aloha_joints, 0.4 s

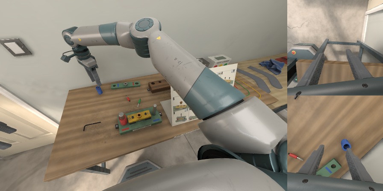R joints 103 -9 -107 54 -68 83 117, 678 132 1000, -1 0 -100, 84 54 -1, 59. L joints -29 98 32 124 97 -88 -40, 422 481 990, 0 0 -100, 98 21 0, 60. Torso joints 687. Base. Head -17 48. Camera 130 -19 1409, 63 -20 -75, -30 -96 0
[-0.501, 1.718, 0.554, 2.166, 1.699, -1.539, -0.697, 0.47, 1.806, -0.150, -1.864, 0.946, -1.181, 1.453, 2.035, 0.46, 0.687, 0.000, 0.000, 0.000, -0.300, 0.845]

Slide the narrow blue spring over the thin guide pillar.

[-0.501, 1.718, 0.555, 2.167, 1.701, -1.539, -0.695, 0.47, 1.721, -0.310, -1.881, 0.548, -1.194, 1.510, 1.870, 0.46, 0.687, 0.000, 0.000, 0.001, -0.299, 0.845]
